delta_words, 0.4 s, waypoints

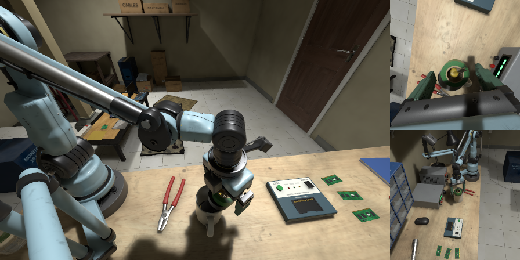R 75 344 178, 11 99 8, 57 0 -82, 94. Camera 477, 0 63 77, 100 0 0

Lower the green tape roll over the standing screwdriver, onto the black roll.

R left 9 up 34 away 2 tipaway 0
